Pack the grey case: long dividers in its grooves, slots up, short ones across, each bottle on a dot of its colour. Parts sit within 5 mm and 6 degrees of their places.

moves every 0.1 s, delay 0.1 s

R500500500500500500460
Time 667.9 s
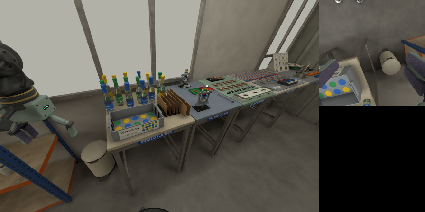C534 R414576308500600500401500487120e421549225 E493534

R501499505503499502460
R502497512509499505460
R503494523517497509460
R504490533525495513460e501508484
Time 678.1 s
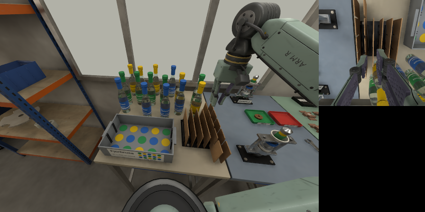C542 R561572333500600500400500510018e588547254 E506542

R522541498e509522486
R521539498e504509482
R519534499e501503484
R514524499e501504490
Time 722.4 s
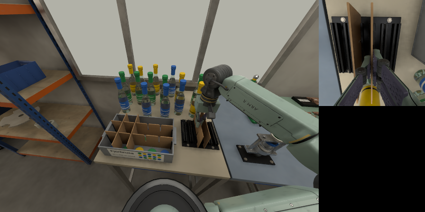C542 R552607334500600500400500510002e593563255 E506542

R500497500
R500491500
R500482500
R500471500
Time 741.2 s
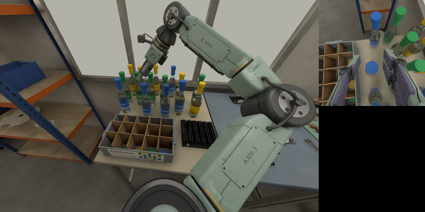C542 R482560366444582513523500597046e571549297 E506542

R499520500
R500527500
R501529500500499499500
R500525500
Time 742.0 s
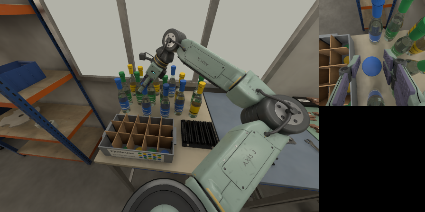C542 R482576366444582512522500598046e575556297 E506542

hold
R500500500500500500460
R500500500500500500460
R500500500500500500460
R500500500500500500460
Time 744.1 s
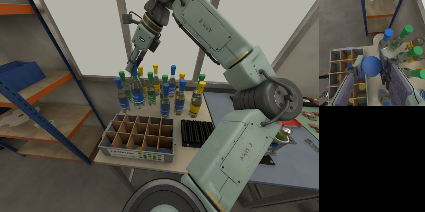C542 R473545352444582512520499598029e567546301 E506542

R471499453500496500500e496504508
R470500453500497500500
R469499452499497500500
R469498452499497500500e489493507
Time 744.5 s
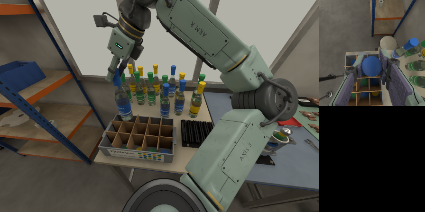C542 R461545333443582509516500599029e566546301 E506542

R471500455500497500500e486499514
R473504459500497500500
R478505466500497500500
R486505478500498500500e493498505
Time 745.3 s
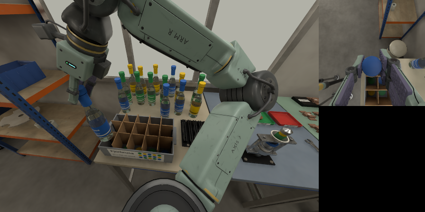C542 R447547310443582506510500599029e559544307 E506542

hold
R500502500
R500506500
R500512500
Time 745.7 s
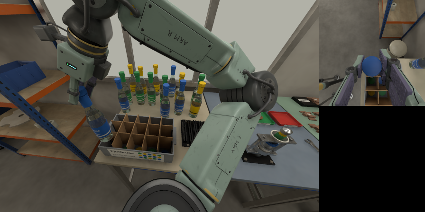C542 R446548310443582506510500599029e559544307 E506542

R501517500
R501524500
R501531500499500499500
R500537500
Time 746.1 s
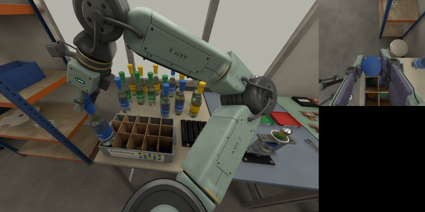C542 R446557310443582506510500599030e561548307 E506542

R500538500
R501531499
R501523499
R501514500
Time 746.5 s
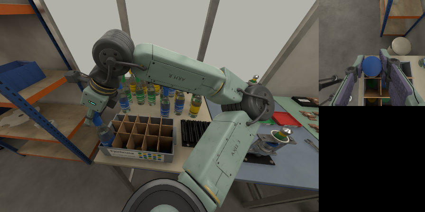C542 R446571310443582505510500599029e565555308 E506542

R501510499
R501504500
hold
hold
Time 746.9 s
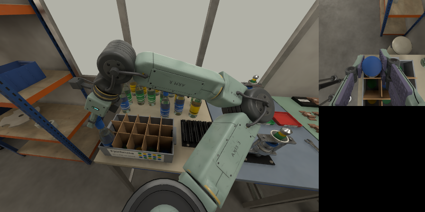C542 R447575310443582506510500599029e566557308 E506542

hold
hold
hold
hold
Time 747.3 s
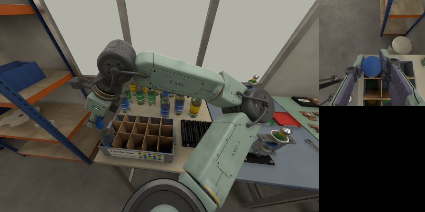C542 R447575310443582505510501599029e566557308 E506542

hold
hold
hold
hold
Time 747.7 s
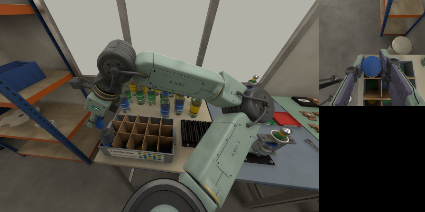C542 R447575310443582505510501599029e566557308 E506542

R500499500500500500500
hold
hold
hold
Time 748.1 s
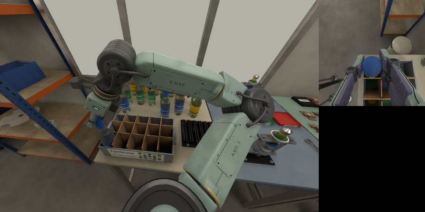C542 R447575310443582505510501599029e566557307 E506542

R500500500500500500516
hold
hold
hold
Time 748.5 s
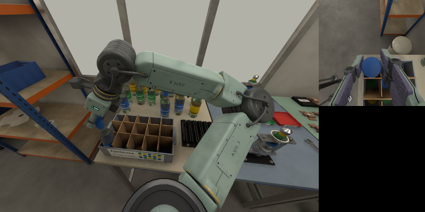C542 R447575310443582505510501599037e566557308 E506542

hold
hold
hold
R500496500
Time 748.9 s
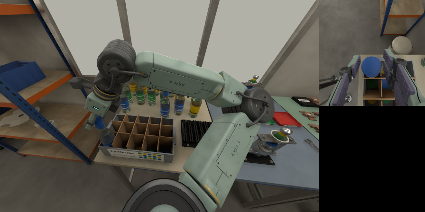C542 R447575310443582505510501599046e566557308 E506542

R500491500
R500479500
R500467501
R501466508500501500500
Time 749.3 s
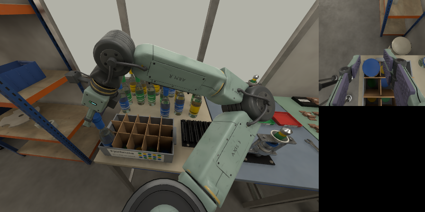C542 R447569310443582505510501599046e565555307 E506542

R504475519500504499500
R508486534500507500500
R511495546500509500500
R514500553501511500500
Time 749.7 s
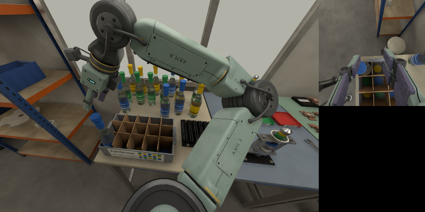C542 R449559320444582509517501599046e563550307 E506542

R514501555501511500500
R514500557501512500500
R514500557500512500500
R514500556501512500500
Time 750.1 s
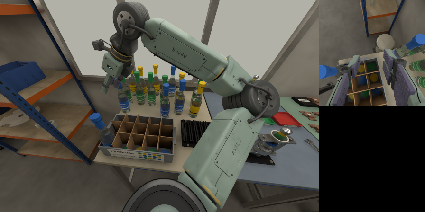C542 R454560343446582518532500595046e564551307 E506542

R514500555501512500500
R514500557501512500500
R514500557501512500500
R513500557501512500500
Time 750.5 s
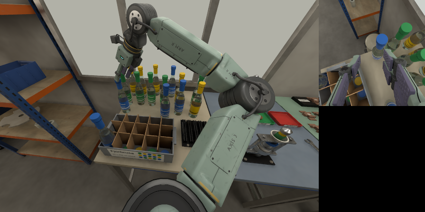C542 R460560366450582526547501588046e561550309 E506542

R514500556501512500500
R513500554501511500500
R512500551501510500500
R509500539501508500500
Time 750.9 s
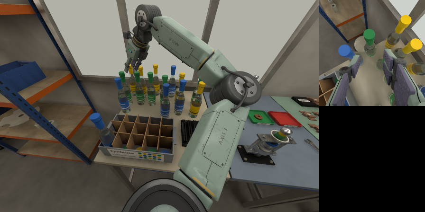C542 R465560389454582533560501580046e555548313 E506542

R506499526501506500500
R503499513
hold
R499501500501501500500
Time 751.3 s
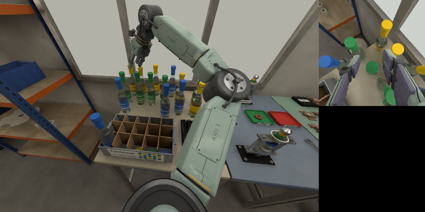C542 R468560398457582537565500576046e550548316 E506542

R499500500
R500500500
hold
R500503500
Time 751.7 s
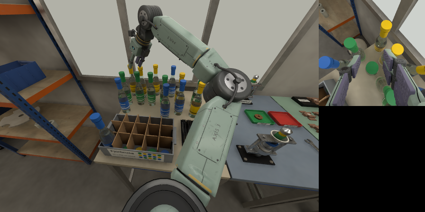C542 R468560398457582538566500575046e550548316 E506542

R500508500
R500517500
R500525501
R500528500
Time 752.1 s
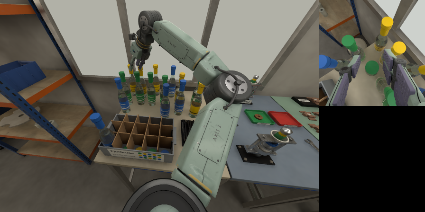C542 R468564398457582538566500575046e552549316 E506542

R500527500
R501521500
R500515500
R500508500
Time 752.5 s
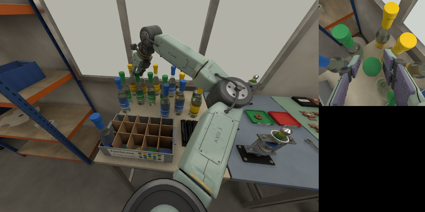C542 R468574398457582538566500575046e555554316 E506542

hold
hold
R500500500500500501460
R500500500500500501460
R500500500500500500460
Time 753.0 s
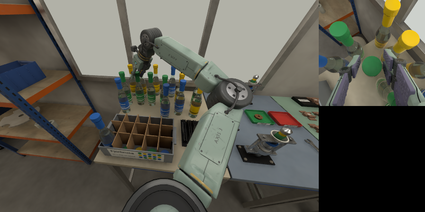C542 R468576398457582538566500575046e556555316 E506542

R500500500500500500460
R500500500500500500465
hold
hold
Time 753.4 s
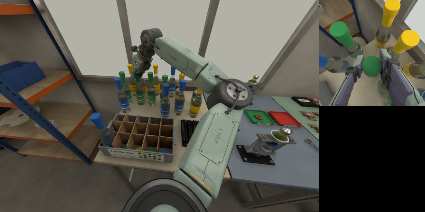C542 R468576398456582538566500575030e556556316 E506542

hold
R500498500
R500493500
R500483499
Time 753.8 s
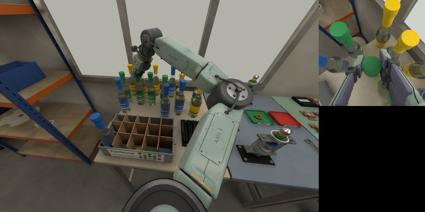C542 R468576398457582538566500575030e556556316 E506542

R499468495
R499458487501498500500
R499456475501494500500
R498462463500491500500e505490491
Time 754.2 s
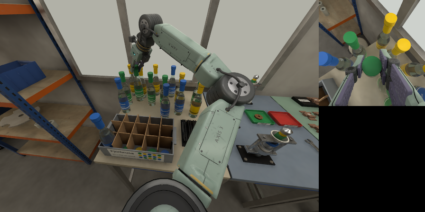C542 R468563395456582537564500577030e554550315 E506542

R497467456500490500500
R496471452500489500500
R496475449500489500500
R496480446500488500500
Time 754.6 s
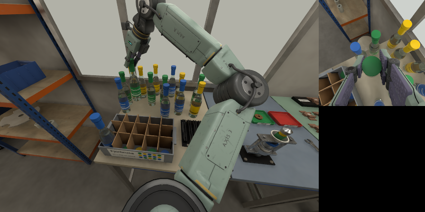C542 R467550377451582530553500585030e556546310 E506542

R496485445500489500500
R497490445500489501500
R496494444500489501500
R497497445500489500500
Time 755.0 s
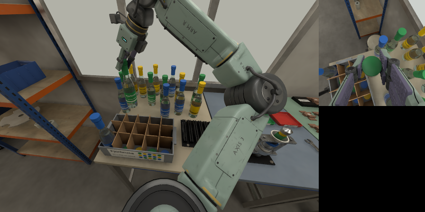C542 R465545354447582523539500592030e562545305 E506542

R496499443499489500500
R496499444499489500500
R496500443499489500500
R496500445500489500500
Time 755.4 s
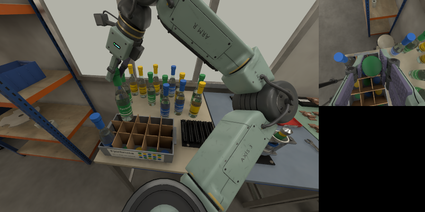C542 R464544332444582514525500597030e567547301 E506542

R497503447500490500500
R498505456500491500500
R498506469499494500500
R498505482499496500500
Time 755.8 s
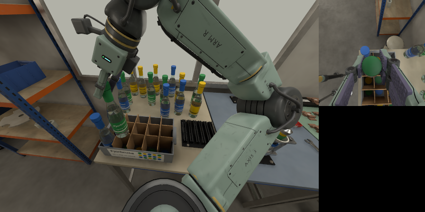C542 R463546312443582507512500599030e570549299 E506542

R499502492
R500500497
hold
hold
R500502500
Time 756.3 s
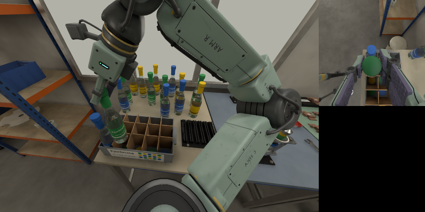C542 R462547309443582505510500600030e570550299 E506542

R499506500
R500512500
R500517500
R501525500
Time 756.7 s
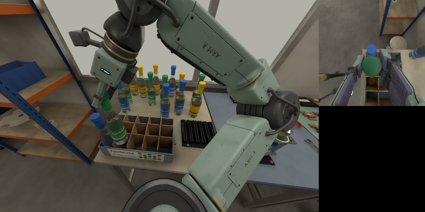C542 R462551309443582505510500600030e571552299 E506542

R500532499
R501537499
R501538500
R501531500
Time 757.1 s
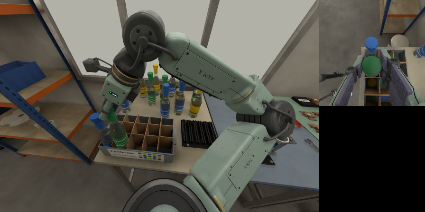C542 R462565309442582506510500599030e574559299 E506542

R500521500
R500514499
R501510500
R501505500
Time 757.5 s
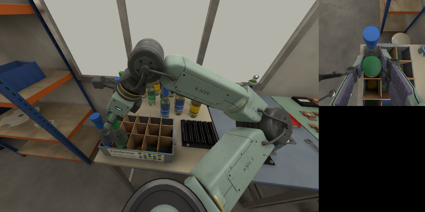C542 R462574309443582505510500599030e577565298 E506542

hold
hold
R500499500500500500500
hold
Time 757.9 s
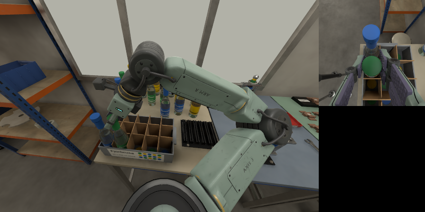C542 R462575309442582505510501599030e577566298 E506542

hold
hold
R500500500500500500516
hold
hold
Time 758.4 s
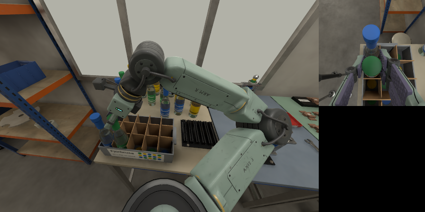C542 R462574309442582505510501599031e577566298 E506542

hold
hold
hold
R500498500
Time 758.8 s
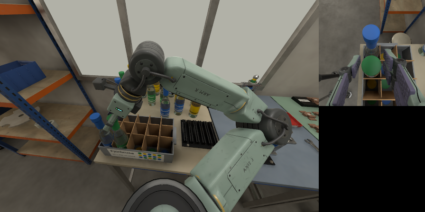C542 R462574309442582505510501599046e577566298 E506542

R500494500
R500486499
R500474499
R499468503
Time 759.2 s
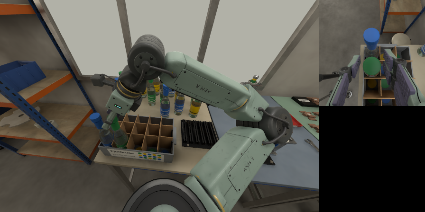C542 R462570308443582505510501599046e576565298 E506542

R498471511
R495479522500502500500
R492489535500504500500
R489497545501505500500
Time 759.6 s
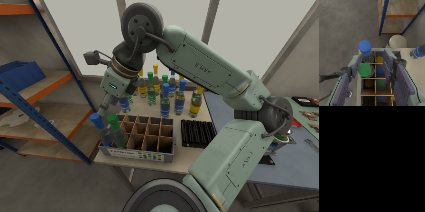C542 R460560315443582506512501599046e573558300 E506542

R488500551501505500500
R488500553501506500500
R488500554500506500500
R488500553501506500500
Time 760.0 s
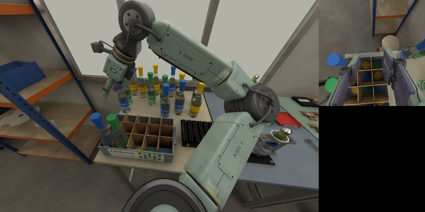C542 R455559335444582510519501598046e566554306 E506542

R488500552501506500500
R488500553501506500500
R487501554501506501500
R488501551501506501500
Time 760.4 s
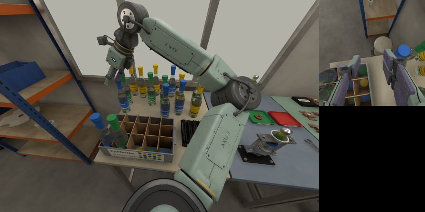C542 R450559357445582514526501597046e557552313 E506542

R489500548501505500500
R491500540501505500500
R493500528
R497500517501502500500
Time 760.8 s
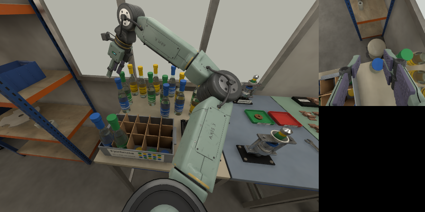C542 R446559375446582518532501595046e547550319 E506542

R499500507501501500500
hold
R500500500
hold
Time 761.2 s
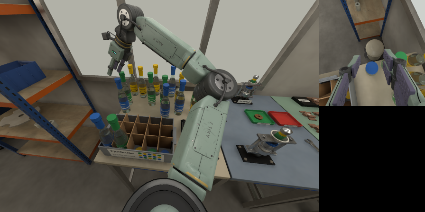C542 R445559377446582519533500594046e545550320 E506542

R500502500
R500506500
R500513500
R500522500
R500528500
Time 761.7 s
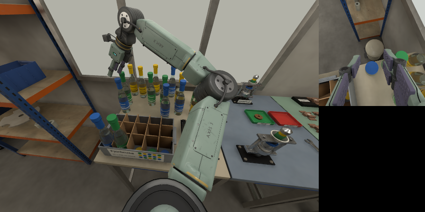C542 R445562377446582519533500594046e546552320 E506542

R500529500
R500524500
R500517500500501500500
R500511500
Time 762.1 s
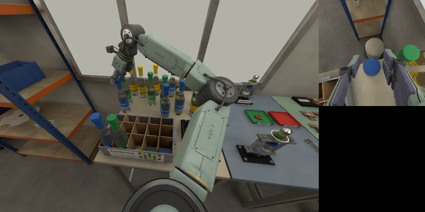C542 R445573378446582519534500594046e549557321 E506542

R500505500
hold
hold
R500500500500500500460
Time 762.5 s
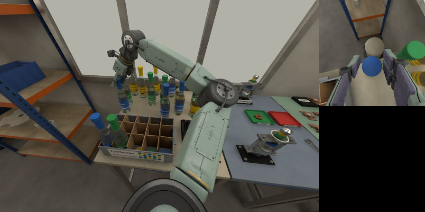C542 R445576378446582520534500594046e550558320 E506542

R500500500500500500460
R500500500500500500460
R500500500500500500460
R500500500500500500465
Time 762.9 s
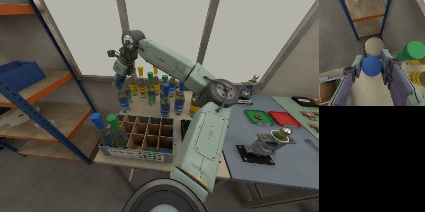C542 R445576378446582520534500594031e550558320 E506542

hold
hold
hold
R500497500
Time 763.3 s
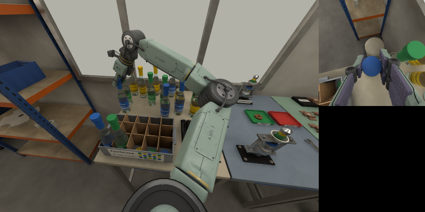C542 R445576378446582520534500594030e550558320 E506542

R500492500
R500481500
R500467499
R501455497
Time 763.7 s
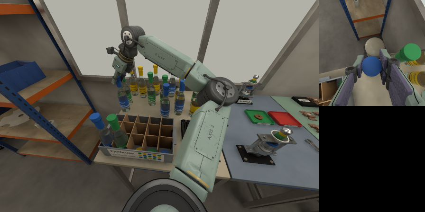C542 R445571378446582519534500594030e549557320 E506542

R502450494500499500500
R504452487501497501500
R508459475501495501500
R512470464501494500500
